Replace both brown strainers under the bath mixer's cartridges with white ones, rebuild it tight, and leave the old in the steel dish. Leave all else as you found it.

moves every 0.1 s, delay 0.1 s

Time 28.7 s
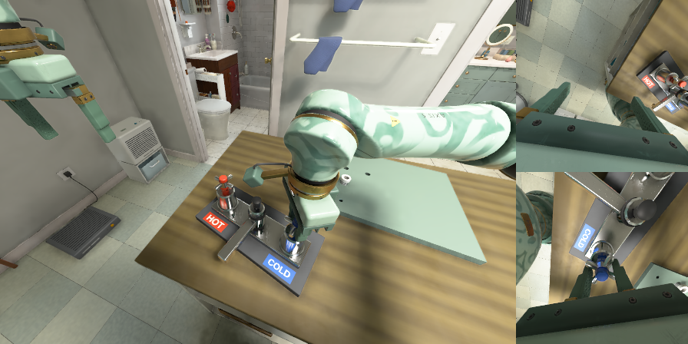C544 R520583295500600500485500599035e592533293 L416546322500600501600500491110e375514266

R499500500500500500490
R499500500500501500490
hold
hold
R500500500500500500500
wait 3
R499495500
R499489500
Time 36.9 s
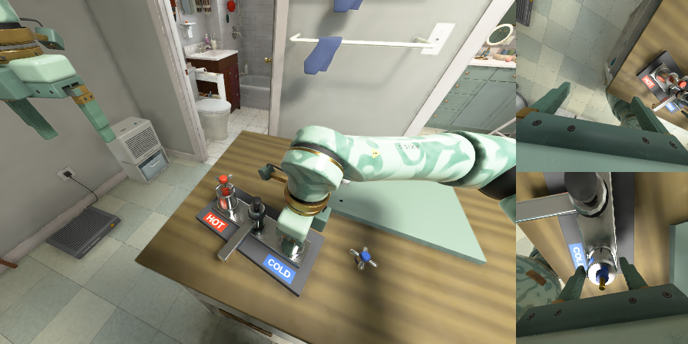C544 R520593295500600500552500585047e592542293 L416546322500600501600500491110e375514266

R500499499500500500490
R500499499500500500490
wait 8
R500491499
R500482499
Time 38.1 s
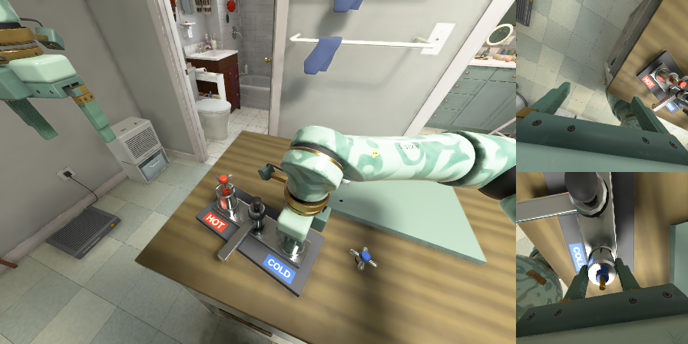C544 R520593295500600500552500585047e592542293 L416546322500600501600500491110e375514266

R500475499
R500472500
R500470500
R500469500
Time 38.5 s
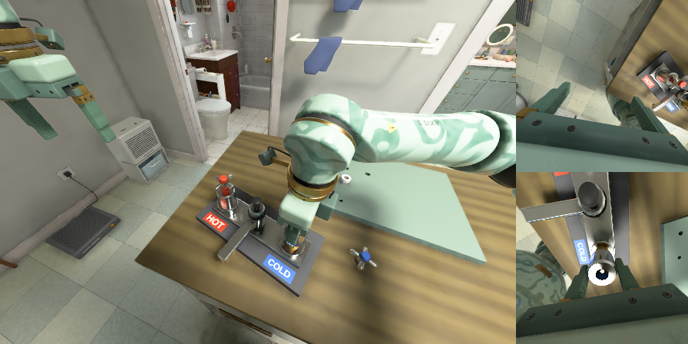C544 R520583295500600500552500585047e592536293 L416546322500600501600500491110e375514266

R500470499
R500474500
R500480504500503500500
R500486510500506500500
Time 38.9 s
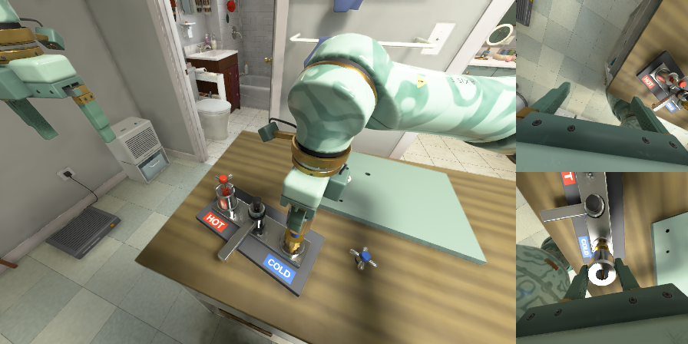C544 R520571295500600500552500585047e591528292 L416546322500600501600500491110e375514266

R500493519500510500500
R500499528500514500500e497503502
R500506536501515500500
R501511540501515500500
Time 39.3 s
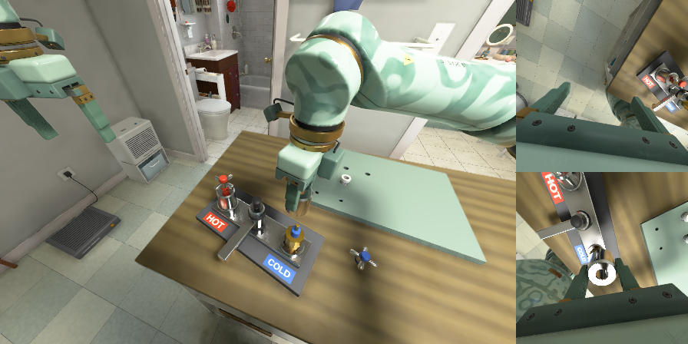C544 R520569304500600499566501576047e590527292 L416546322500600501600500491110e375514266

R501518541501516500500
R501524542501516500500
R501530542501516500500
R500533541501515500500
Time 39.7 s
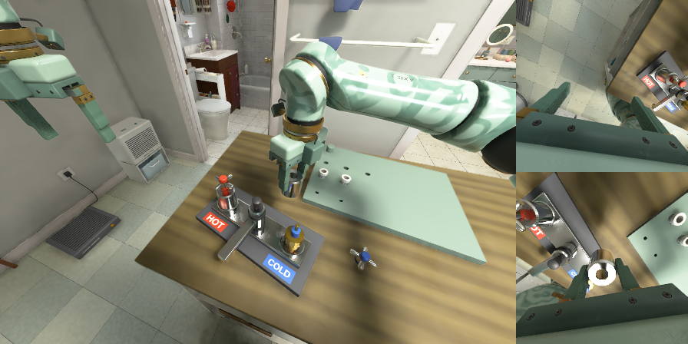C544 R520578322500600499581501559047e587531294 L416546322500600501600500491110e375514266

R500534538501515500500
R501534533502516500500
R501533524502516500500
R500530514501515500500
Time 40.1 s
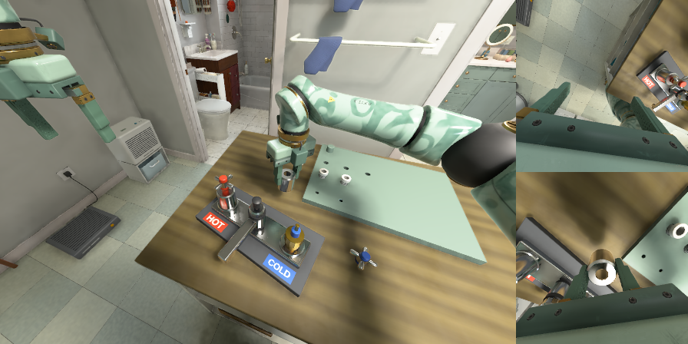C544 R521593337500600499592500539047e582539297 L416546322500600501600500491110e375514266

R500525507501512500500
R500520502501508500500
R500511499
R499503498500501500500
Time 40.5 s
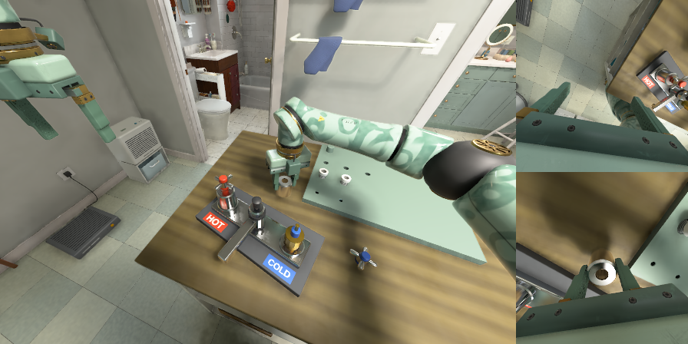C544 R521603340500600500597500524047e579547297 L416546322500600501600500491110e375514266

hold
hold
R500504500
R500508500e500510499
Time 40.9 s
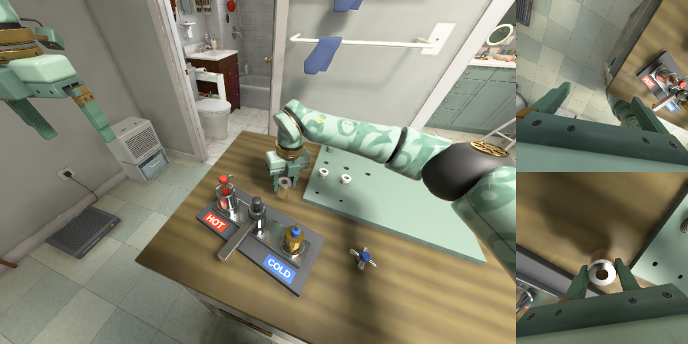C544 R521603340500600500597500524047e579547297 L416546322500600501600500491110e375514266

R500507500e500509499
R500503499
R500501499
hold
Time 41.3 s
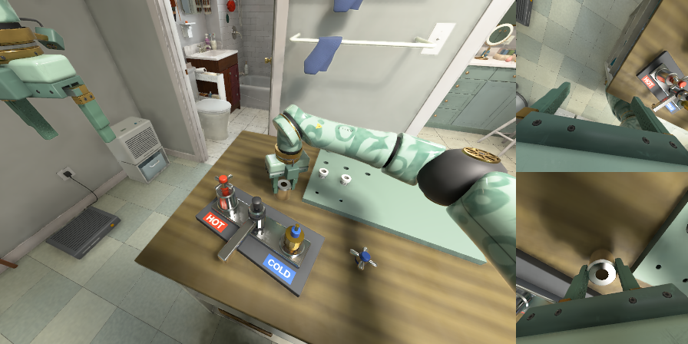C544 R521606340500600500597500524047e579550297 L416546322500600501600500491110e375514266

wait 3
R501500500
R501501500
R500502500
R500499500
hold
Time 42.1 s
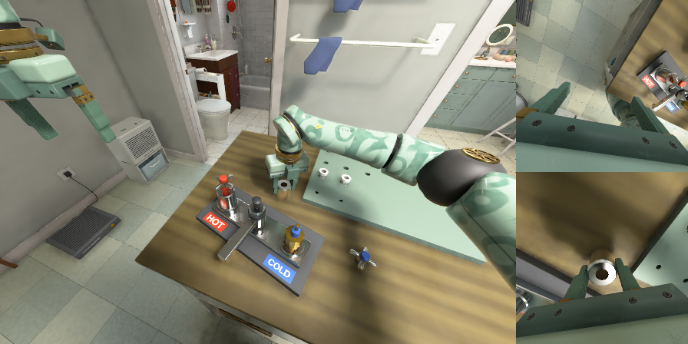C544 R521606340500600499597500524047e579550297 L416546322500600501600500491110e375514266

hold
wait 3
R500500499500500501517
hold
hold
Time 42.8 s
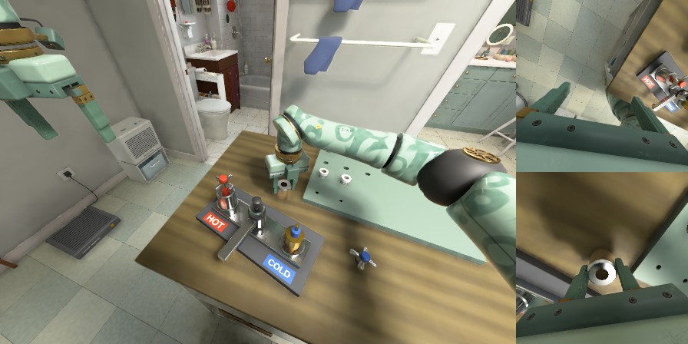C544 R521606340500600500597500524049e579550297 L416546322500600501600500491110e375514266

hold
R500498500
R500491499
R500483499
R501477499
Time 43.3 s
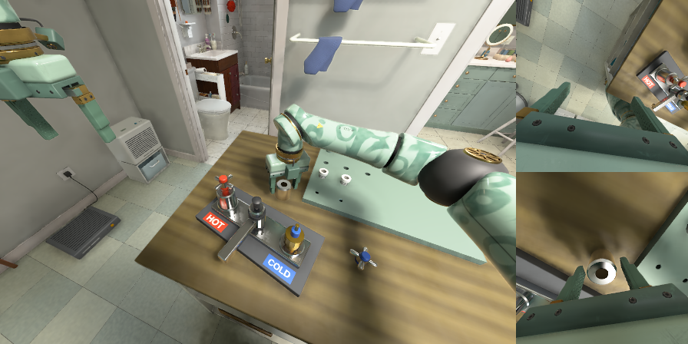C544 R521605340500600500597501524064e580550297 L416546322500600501600500491110e375514266

R500473498500501500500
R500470493500504500500
R500468486500508500492
R500469473500513500500
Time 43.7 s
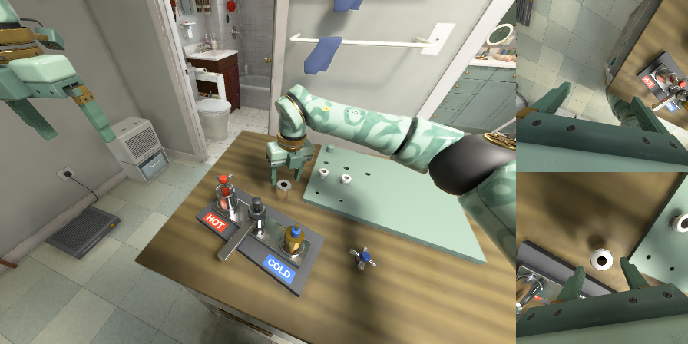C544 R521594339499600500598501521064e580543297 L416546322500600501600500491110e375514266

R500470462500517500500
R500474454500519499500
R500478449499520499500
R500485447499520500500e511505496
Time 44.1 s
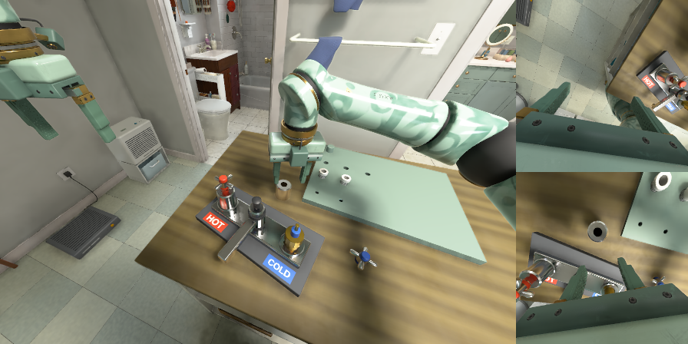C544 R520582325500600501600500499056e586538295 L416546322500600501600500491110e375514266

R500491448499519500500e507511498
R500497452499519500500
R499500459499519500500
R500502470499515500500
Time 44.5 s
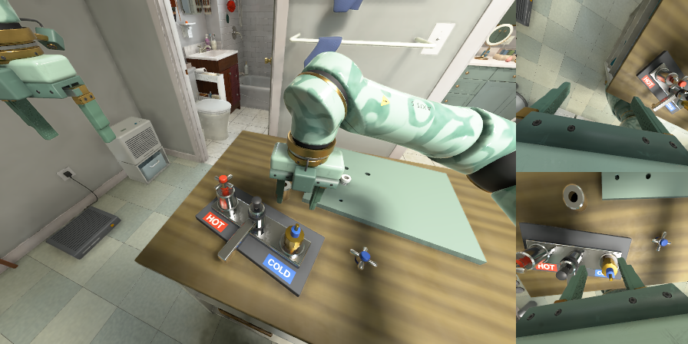C544 R520577303499600501596501471056e590541294 L416546322500600501600500491110e375514266

R500503481499510500500
R500502491
hold
R499500499500500500500
